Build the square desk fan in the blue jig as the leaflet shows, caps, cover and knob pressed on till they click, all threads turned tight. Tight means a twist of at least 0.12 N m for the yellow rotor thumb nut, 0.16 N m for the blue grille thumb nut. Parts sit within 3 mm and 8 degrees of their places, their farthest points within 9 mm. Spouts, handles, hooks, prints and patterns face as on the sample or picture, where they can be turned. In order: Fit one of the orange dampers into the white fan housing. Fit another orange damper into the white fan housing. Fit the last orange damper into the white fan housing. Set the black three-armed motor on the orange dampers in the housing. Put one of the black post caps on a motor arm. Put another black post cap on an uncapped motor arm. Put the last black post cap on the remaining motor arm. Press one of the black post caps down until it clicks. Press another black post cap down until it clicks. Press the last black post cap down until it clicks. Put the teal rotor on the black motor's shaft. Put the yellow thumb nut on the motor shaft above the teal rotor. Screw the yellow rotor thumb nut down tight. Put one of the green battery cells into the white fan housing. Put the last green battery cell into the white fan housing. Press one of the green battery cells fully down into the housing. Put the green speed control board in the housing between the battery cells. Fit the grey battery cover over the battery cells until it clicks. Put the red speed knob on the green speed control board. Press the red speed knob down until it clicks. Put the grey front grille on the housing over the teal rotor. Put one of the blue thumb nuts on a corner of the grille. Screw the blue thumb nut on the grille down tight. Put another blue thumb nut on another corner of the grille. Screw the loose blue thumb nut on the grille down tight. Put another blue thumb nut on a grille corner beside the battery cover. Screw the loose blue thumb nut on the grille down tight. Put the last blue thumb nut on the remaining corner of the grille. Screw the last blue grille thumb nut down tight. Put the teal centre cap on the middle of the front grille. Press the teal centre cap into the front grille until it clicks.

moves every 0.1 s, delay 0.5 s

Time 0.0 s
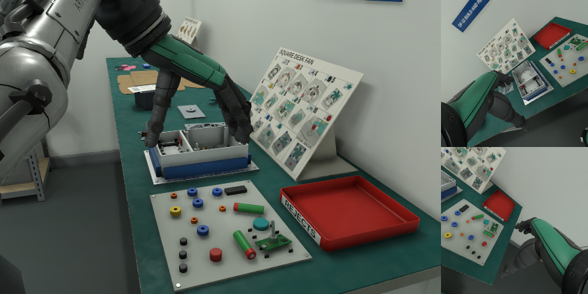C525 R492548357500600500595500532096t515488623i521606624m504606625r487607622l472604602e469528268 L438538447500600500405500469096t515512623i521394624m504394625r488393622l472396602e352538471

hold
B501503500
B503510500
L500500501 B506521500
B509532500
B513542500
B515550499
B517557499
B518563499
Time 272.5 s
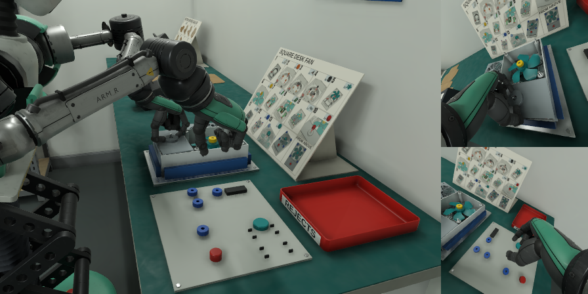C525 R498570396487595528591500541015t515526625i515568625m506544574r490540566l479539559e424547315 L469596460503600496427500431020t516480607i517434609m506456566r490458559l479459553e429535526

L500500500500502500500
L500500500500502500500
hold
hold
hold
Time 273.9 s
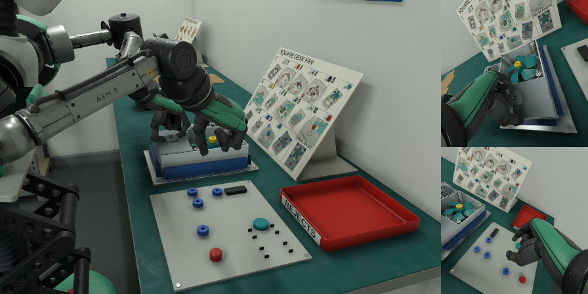C525 R498570397487595528591500541015t515526625i515568625m506544574r490540566l479539559e424547315 L469596460503600496422500438020t516480607i517434609m506456566r490458559l479459553e428535527

L499501500
L499503500
L499506500
L499508500500501500500t500498499l500500501
L499509500t500497499r499500499
L499510500t500496499i501506499m500499499r499499498l500500499
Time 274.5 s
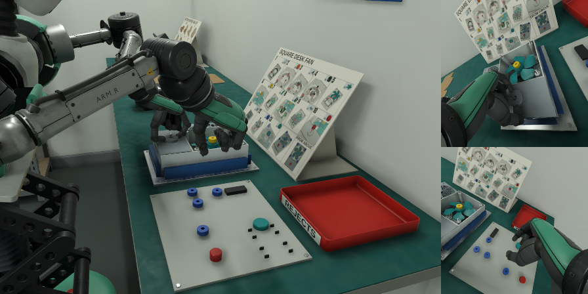C525 R498570396487595528591500541015t515526625i515568625m506544574r490540566l479539559e424547315 L469596460503600496420500440020t516480607i517434609m506456566r490458559l479459553e428534528

R501500500 L500510500500500501500i501507498m500499498l500499498
Lt500495500i501509498r500499498
L500509500m500500498
Ll500500499
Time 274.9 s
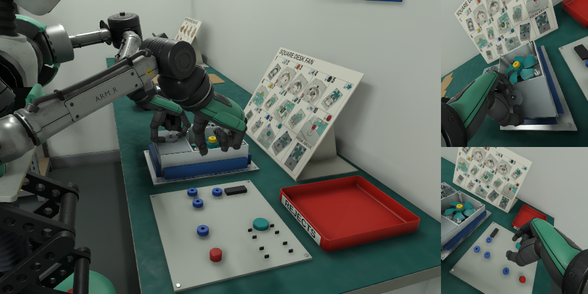C525 R498570396487595528591500541015t515526625i515568625m506544574r490540566l479539559e424547315 L469597460503600496420500440020t516480606i517434607m506456566r490458559l479459553e427534528

Lt500496499
hold
L500510500
L500512500500498501500
L500514500500497501500
L500517500
L500519500
hold
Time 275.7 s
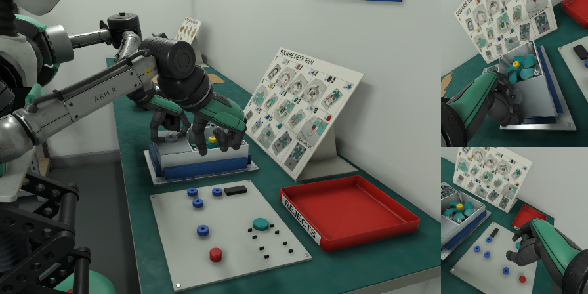C525 R498570396487595528591500541015t515526625i515568625m506544574r490540566l479539559e424547315 L469597460503600496420500440020t516478606i517433608m506455563r490457556l478458551e427534528

hold
hold
L500515501
L501512501
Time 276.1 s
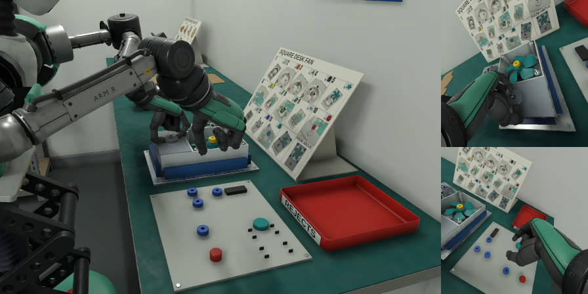C525 R498570396487595528591500541015t515526625i515568625m506544574r490540566l479539559e424547315 L469597460504600495421500438020t515478606i517432607m506455563r490457556l478458551e428535528

L501506501501499501500
L501500501
L501497501
L501495501
L501495501
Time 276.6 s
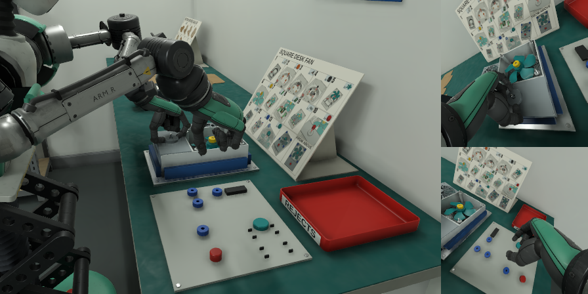C525 R498570396487595528591500541015t515526625i515568625m506544574r490540566l479539559e424547315 L469597459504600495421500438020t515478606i517432607m506455563r490457556l478458551e428535528

Li502509496r500500499
hold
hold
hold
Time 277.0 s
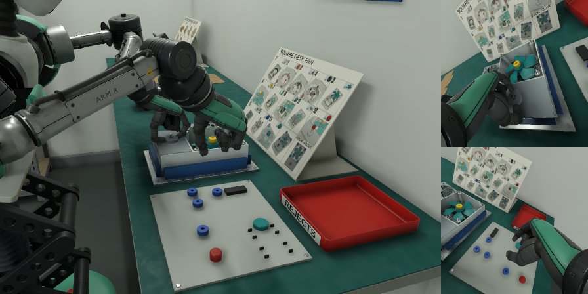C525 R498570396487595528591500541015t515526625i515568625m506544574r490540566l479539559e424547315 L469597460503600496422499438019t515478607i517433609m506455563r490457556l478458551e428535528

hold
L500500500
L500501500
hold
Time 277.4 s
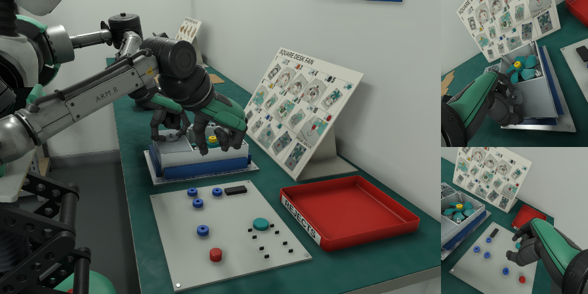C525 R498570396487595528591500541015t515526625i515568625m506544574r490540566l479539559e424547315 L469596460503600496422500438019t516479608i518433609m506455563r490457556l478458551e428535528

L501501501
hold
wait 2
Lt500497498i501507497
Lt500499499i500502499
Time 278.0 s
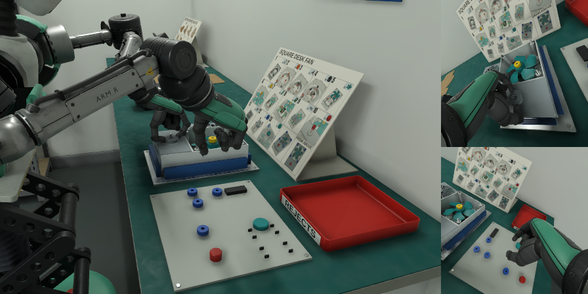C525 R498570396487595528591500541015t515526625i515568625m506544574r490540566l479539559e424547315 L469596460503600496422500438019t516479608i518434609m506455563r490457556l478458551e428535528

Lt500501500i500499500
Lt500501500
Lt500502500i500498500
L500501500t500502500i500497500
Lt499505499i499493499m500500502r500501501l500501501
Lt497509504i498490499m500501506r500503503
Lt499508504m500502507r500502506l501502505
Lt499505504i499496499m500501507r500501504l501501504
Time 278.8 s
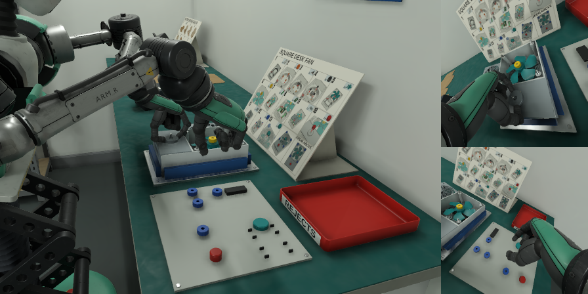C525 R498570396487595528591500541015t515526625i515568625m506544574r490540566l479539559e424547315 L469596460503600496422500438022t516480608i518432609m506455563r490457556l478458551e428535528

L498501500t500505502m500500505r500500503
L498499500r500500502l500500502e500496498
L498495499t500506502m500499502r500500502
L499489499r500500502l500500502
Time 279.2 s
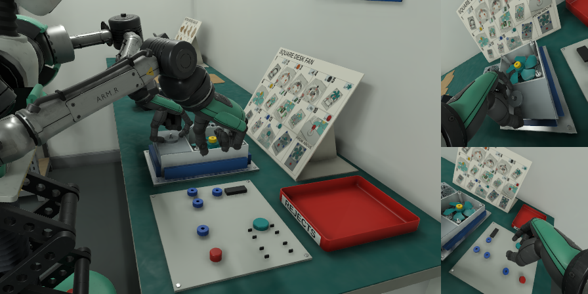C525 R498570396487595528591500541015t515526625i515568625m506544574r490540566l479539559e424547315 L470596460503600496422500438030t515485609i516424608m506456567r490459558l478459552e428535528

L500484500t500499499m500500501r500500502
L500485500t501495496r500500502l501500502
L500489500t501494495r500500502
L500494500
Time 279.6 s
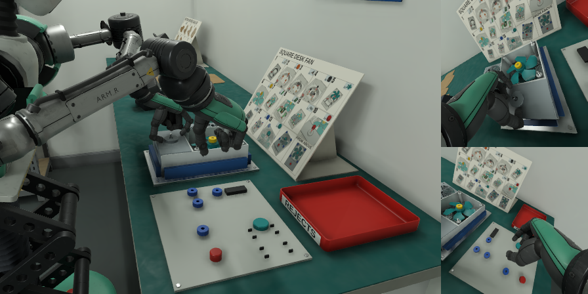C525 R498570396487595528591500541015t515526625i515568625m506544574r490540566l479539559e424547315 L469595460503600496422499438035t515489612i516422608m506457573r490460563l478461556e428534528

Ll500500501
hold
hold
Rt500499500i500502501
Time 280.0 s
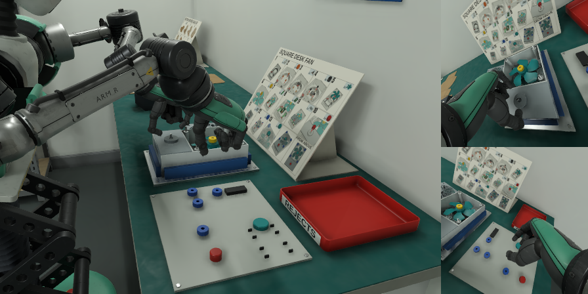C525 R498570396487595528591500541015t515526625i515568625m506544574r490540566l479539559e424547315 L469590460503600496422500438033t515487610i516422608m506456574r490460565l478461558e427532528

Rt500491501i500511502
Rt500478502i500523502
Rt500468499i500531498
Rt501473497i501524496
Rt500482496i500515496
Ri500506498
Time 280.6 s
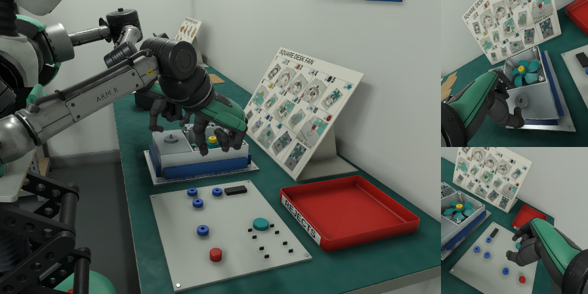C525 R498570396487595528591500541016t515526625i515569626m506544574r490540566l479539559e424547315 L470589460503600496422500438031t516484607i516422608m506457574r490460566l478461559e427531528

hold
Rt500499500
hold
hold
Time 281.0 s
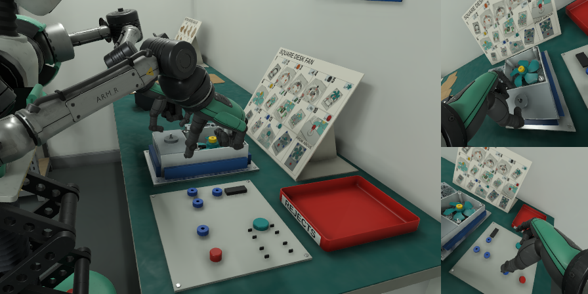C525 R498570396487595528591500541064t515493624i515601625m506544574r490540566l479539559e424547315 L470589460503600496422500438031t516484607i516422608m506457574r490460566l478461559e427531528

hold
R500505496499501500500t500509502i500489502 L499497507499502500500
R500511491497503500500t500515502i500484500 L498495516499503499500
R500520484495507499500t500515499i500484495e490511497 L496491531497506498500e471497535
R500528478493510498500t500511496i500487488e485514497 L494488543496508498500e457498547
R500537471490512498500t500509490i501488485e480515496 L492484556495511497500e439503555
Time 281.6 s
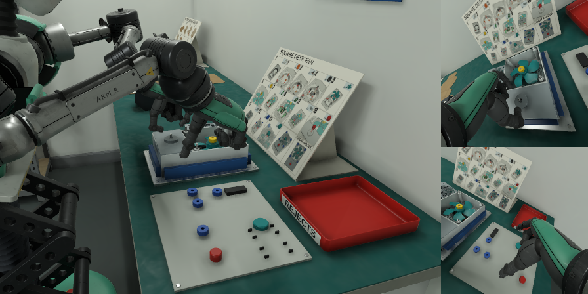C525 R498570396487595528591500541072t515488623i515605623m506544574r490540566l479539559e424547315 L469589460503600496422500438031t516484607i516422608m506457574r490460566l478461559e427531528

R500544466488514498500t501511484i502489489e479513496 L491482563494512496500e422509556
R500546464488515497500t501509486i502491494 L489482566494513497500e412514548
R501545465489515497500t501510491i500498498 L487482566494512497500e409518535
R500539470491512498500t500503497i500497500 L485482566494512497500e410518521
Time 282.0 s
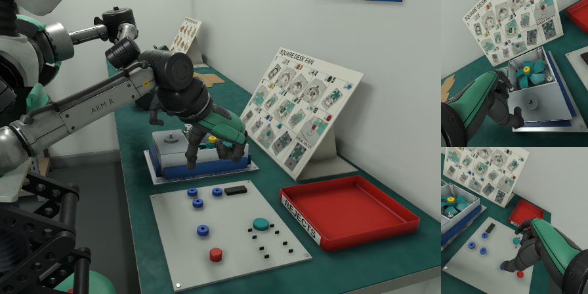C525 R499576392490596525594501535047t515503624i515587621m506544574r490540566l479539559e422549314 L469587468504600493418499443031t516484607i516422608m506457574r490460566l478461559e421531535

R500532477492510499500t500504499i500498500 L484483565493512498500e418518509
R501519486495506499500t500503500 L486483559494511498500
R500512492497503499500t500501500i500498499 L488487551495510498500
Rt500505499i501494498m500500498r500500498l500500499 L492490537497507499500
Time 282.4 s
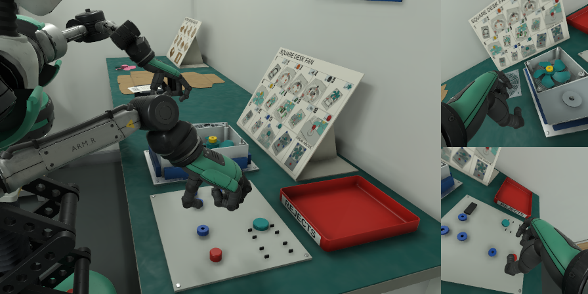C525 R499594378496599511599502516027t516516608i517573608m506544574r490540566l479539559e413555313 L465580493507598483409499458031t516484607i516422608m506457574r490460566l478461559e392534557

Rt500501500i500501500m500499500r499500500l500500501 L495494524498505500500
R501500500i500502501m500500501r500500501 L498497511
Rm500500501r500500501l500500501
R500500500
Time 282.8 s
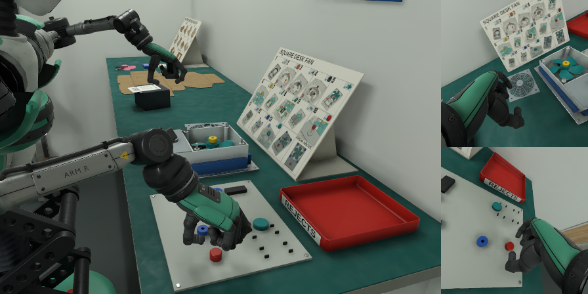C525 R500606369499600503600501504021t516521606i517571607m506544574r490540566l479539559e409556312 L458572519507596472403500474031t516484607i516422608m506457574r490460566l478461559e355542562

hold
hold
R500502500
R500505500
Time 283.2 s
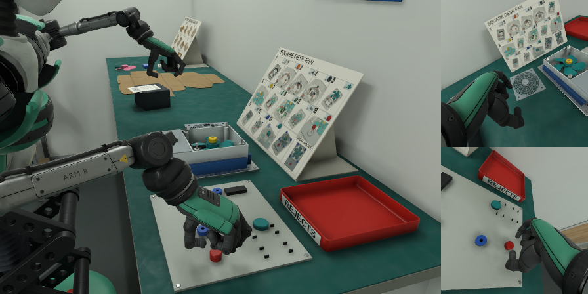C525 R500606369499600502600501504019t516523606i517571608m506543575r490540566l478539560e409556312 L457570526506595470402500478031t516484607i516422608m506457574r490460566l478461559e351543561

R500509500
R500512500
R500513500
R499511500
R500508500
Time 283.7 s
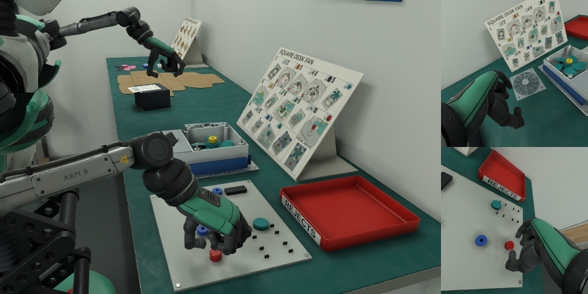C525 R500607369499600502600501504020t516522606i517571608m506543574r490540566l478539560e409556312 L457570526506595470402500478031t516484607i516422608m506457574r490460566l478461559e351543561

R500504501e503495500
hold
hold
Ri499501501
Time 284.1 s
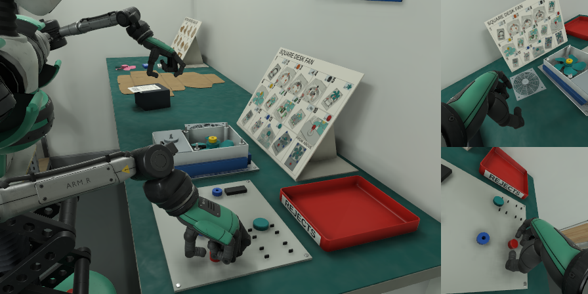C525 R500612369499600502600501504020t516522606i517571608m506543574r490540566l478539560e410555312 L457570526506595470402500478031t516484607i516422608m506457574r490460566l478461559e351543561

hold
Rt501503500i500498501
Rt501505500i500496501
hold
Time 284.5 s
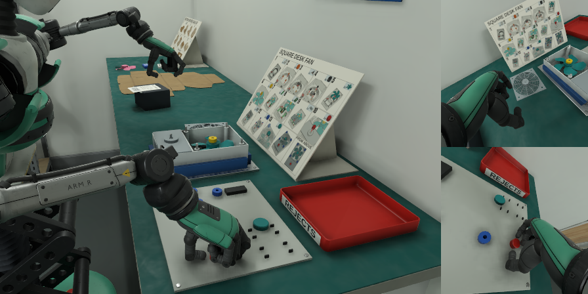C525 R500613369499600502600501504019t516522606i517570607m506543574r490540566l478539560e410554312 L457571526506595470402500478031t516484607i516422608m506457574r490460566l478461559e351542561

Rt500503500i500495500
Rt500502500i500495500
Rt500502500
Rt500502500i500496501
Ri500498501
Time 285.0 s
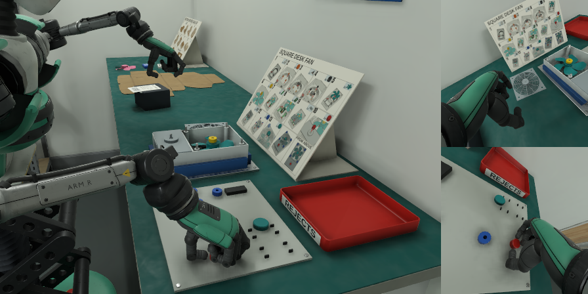C525 R500613369499600502600501504015t517526606i517568607m506543574r490540566l478539560e410554312 L457571526506595470402500478031t516484607i516422608m506457574r490460566l478461559e351542561

Rt500500499i500499499m500500499r500500499l501500499
Rt501503498i501497498m500500497r500500497l501500497
hold
R500499499t500504499i500496499m500500497r500500497l501500497
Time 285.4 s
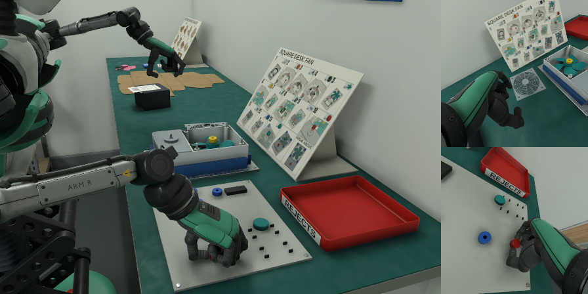C525 R500613369499600502600501504010t517529607i518563607m506543574r490540566l478539560e410554312 L457570526506595470402500478031t516484607i516422608m506457574r490460566l478461559e351542561

R500497500m500500497r500500497l501500497
R499492504i501495499m500500497r500500497
R498486510t500504499m500500497r500500497l500500498
R497482521i501494498m500500497r500500497l500500498
R495481532
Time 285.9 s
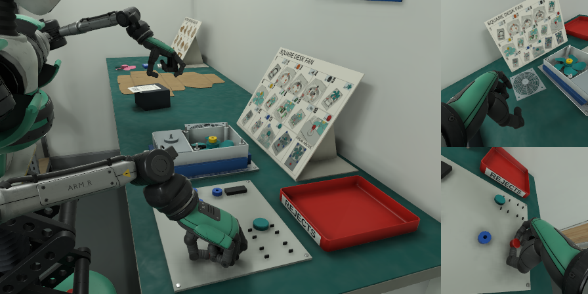C525 R500613369499600502600501504008t518530606i518562607m506543572r490540564l479539558e410554312 L457570526506595470402500478031t516484607i516422608m506457574r490460566l478461559e351542561

R493482547m500500497r500501498l500501498
R490483557
R487484562
R484484563m500501498r500501499l500501499
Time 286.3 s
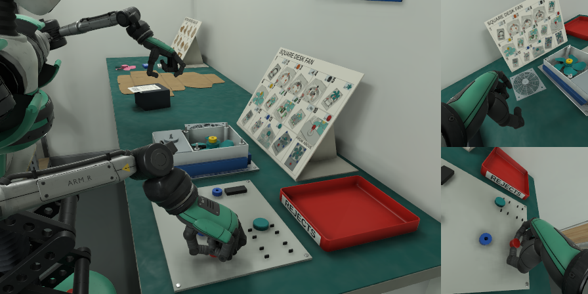C525 R499609371499600502600501504007t518530606i518562608m506543568r490540560l479539554e412553312 L457570525506595470402500478031t516484607i516422608m506457574r490460566l478461559e351542561

R481484563e557471533
R479485563e556467543
R477485562r499501499l500501499
R475484561
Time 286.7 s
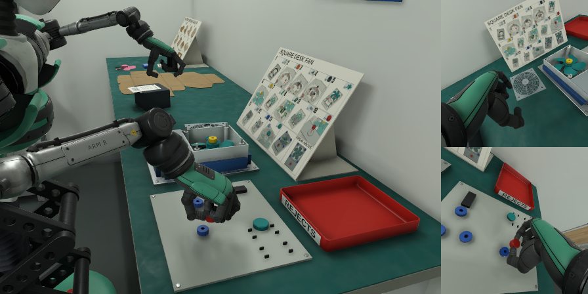C525 R496603388499600502600501504007t518530607i518562608m506543565r490540558l479540552e424548315 L457570525506595470402500478031t516484607i516422608m506457574r490460566l478461559e351542561

R472484560
R471484559e533477565
R471487557e526479565
R473489553e518483562
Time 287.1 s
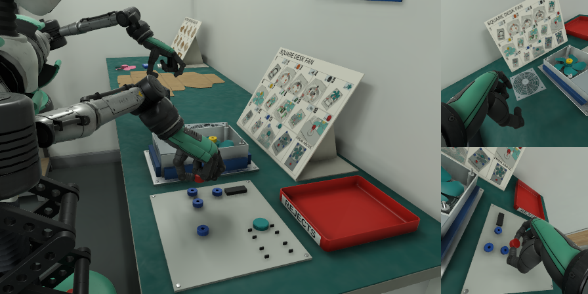C525 R489597413499600501600501503008t518530607i518562608m506544563r490541557l478541551e446537328 L457571525506595470402499478031t516484607i516422608m506457574r490460566l478461559e351543561

R478494543e511490553
R484499532
R491502519
R496503508
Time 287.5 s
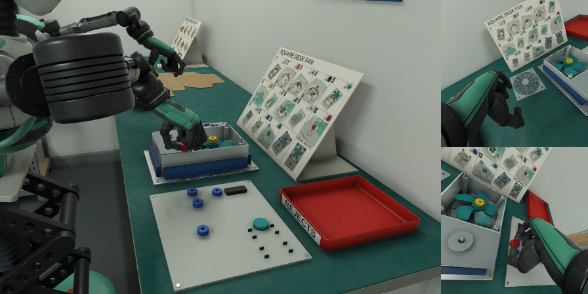C525 R477590439499600500600501503008t518530607i518562608m506544563r490542556l478542551e466524358 L457570525506595470402500478031t516484607i516422608m506457574r490460566l478461559e351542561

R499502502
hold
hold
R500500500
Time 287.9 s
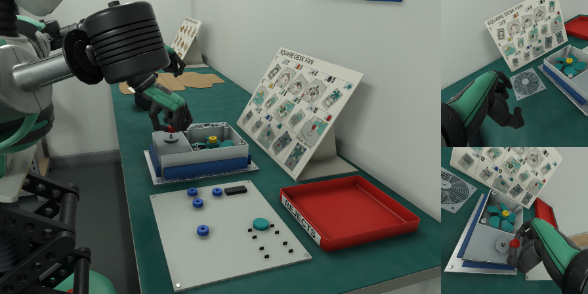C525 R469588456499600500600501503008t518530607i518562608m506544563r490542556l478542551e469522376 L457571526506595470402499478031t516484607i516422608m506457574r490460566l478461559e351543561

hold
hold
R500500500
hold
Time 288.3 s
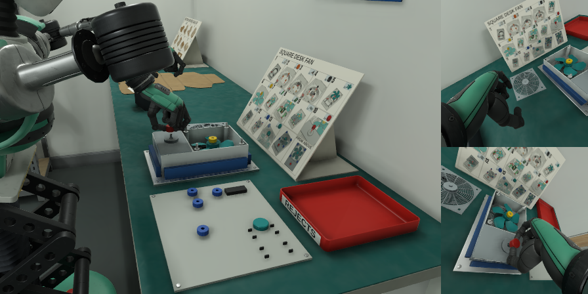C525 R468589457499600500600501503008t518530607i518562608m506544563r490542556l478542551e470522376 L457570526506595470402500478031t516484607i516422608m506457574r490460566l478461559e351543561

R501502501
R501503501
R501505501
R500506501
R500507500
R499506500
R500504499
R500502500
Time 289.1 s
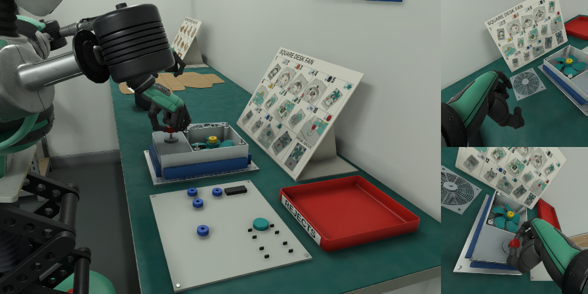C525 R469590457499600501600501503008t518530607i518562608m506544563r490542556l478542551e470522377 L457570526506595470402500478031t516484607i516422608m506457574r490460566l478461559e351543561

hold
hold
hold
R500501500
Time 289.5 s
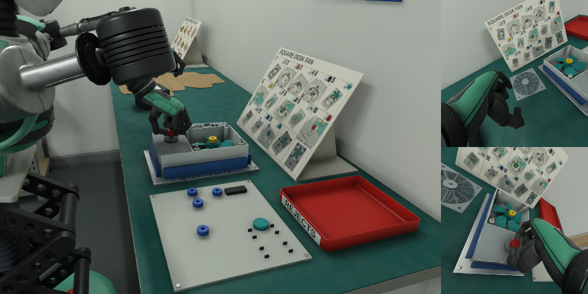C525 R469593457498600500600502503008t518530607i518562608m506544563r490542556l478542551e470524377 L457570526506595470402500478031t516484607i516422608m506457574r490460566l478461559e351543561

R500502500
hold
hold
R499501500499501500500t499502499i501495498r500501500
Rt500501499i500498499
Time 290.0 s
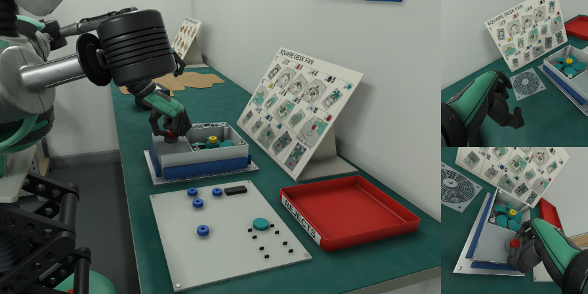C525 R469593457499600501600501503008t518530607i518562608m506544563r490542556l478542551e470524378 L457570526506595470402500478031t516484607i516422608m506457574r490460566l478461559e351543561

R500500500500500500500t500499500i500501500r500499500
Rt500498500i500501500r500499500
Rt500497500i500502500
Rt500497500i500502500
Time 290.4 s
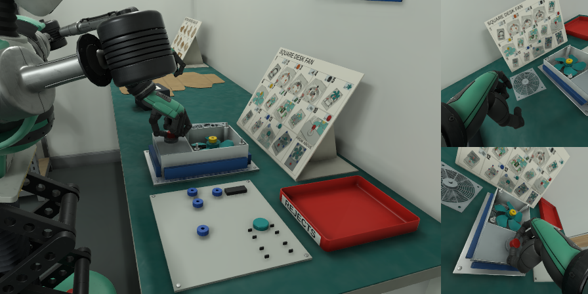C525 R469594457499600500600501503008t518530607i518562608m506544563r490542556l478542551e470524378 L457570526506595470402500478031t516484607i516422608m506457574r490460566l478461559e351543561

Rt499495500i499506500m500500502r500500501l500499501
Rt499497500m500499506r500498503
Rm500498507r500499506l501498505 L499499500
Rm500499507r500499504l501499504
